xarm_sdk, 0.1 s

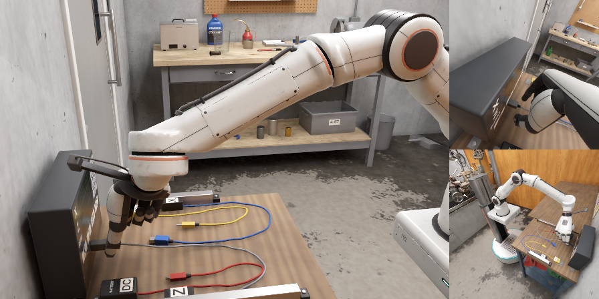R 820 -54 64, 32 -1 -95, -1 -100 1, 24, tips 22 35 176, 21 99 178, 9 62 105, -14 57 94, -30 56 85. Base. Camera 709 646 547, -14 -91 -40, -99 15 0
arm.set_servo_cartesian([819.8, -53.8, 64.1, 179.6, -18.8, -0.5])
arm.set_gripper_position(151)
arm.move_thumb(21.5, 34.8, 176.5)
arm.move_index(21.3, 99.0, 178.0)
arm.move_middle(8.6, 61.7, 104.8)
arm.move_ring(-13.9, 56.9, 93.5)
arm.move_little(-30.5, 55.5, 84.9)
base.move(0.0, 0.0, 0.0)

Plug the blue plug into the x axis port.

arm.set_servo_cartesian([793.3, -59.0, 87.1, 179.7, -18.3, -0.5])
arm.set_gripper_position(152)
arm.move_thumb(21.8, 35.4, 176.5)
arm.move_index(21.0, 97.9, 177.9)
arm.move_middle(8.4, 61.6, 104.3)
arm.move_ring(-14.0, 56.8, 93.4)
arm.move_little(-29.9, 55.9, 84.3)
base.move(0.1, 0.0, 0.0)
